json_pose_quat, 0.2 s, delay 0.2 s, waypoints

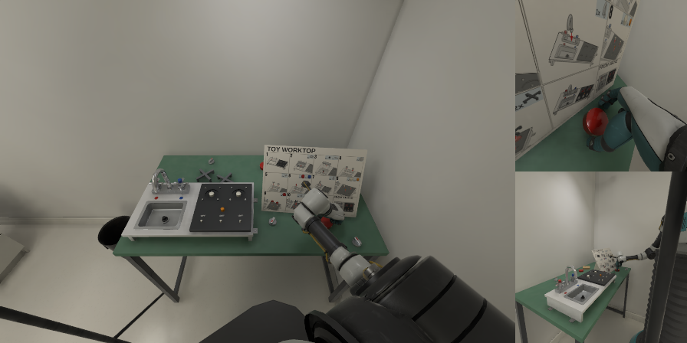R 320 -534 825, 0 0 -100, -21 -98 0, 68, tips 15 5 124, 23 89 126, 7 88 126, -10 40 66, -21 39 59. Base. Head -30 44. Camera 61 -47 1569, 62 -36 -70, -50 -87 0
{"arm": {"position": [0.320, -0.534, 0.825], "rotation": [0.001, -0.994, 0.107, 0.001], "gripper": 0.068, "thumb": [0.015, 0.005, 0.124], "index": [0.023, 0.089, 0.126], "middle": [0.007, 0.088, 0.126], "ring": [-0.010, 0.040, 0.066], "little": [-0.021, 0.039, 0.059]}, "base": [0.000, 0.000, 0.000], "head": [-0.525, 0.767]}

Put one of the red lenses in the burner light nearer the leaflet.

{"arm": {"position": [0.319, -0.534, 0.820], "rotation": [0.001, -0.994, 0.107, 0.000], "gripper": 0.065, "thumb": [0.015, 0.005, 0.125], "index": [0.023, 0.088, 0.126], "middle": [0.007, 0.089, 0.126]}, "head": [-0.523, 0.767]}
